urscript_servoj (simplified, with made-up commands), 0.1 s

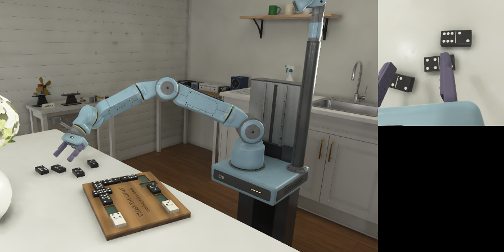R joints 44 61 19 57 38 39 84, 763 -368 61, 81 16 -56, 20 -98 0, 69. Torso joints 517. Base. Camera 1201 719 488, -69 -67 -27, -70 72 3
servoj([0.7727, 1.0648, 0.3352, 0.9945, 0.6571, 0.6842, 1.4731])
rq_move(12)
set_torso([0.517])
set_base([0.000, 0.000, 0.0000])

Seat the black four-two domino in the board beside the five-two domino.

servoj([0.7909, 1.0895, 0.3502, 0.9741, 0.6441, 0.6338, 1.5224])
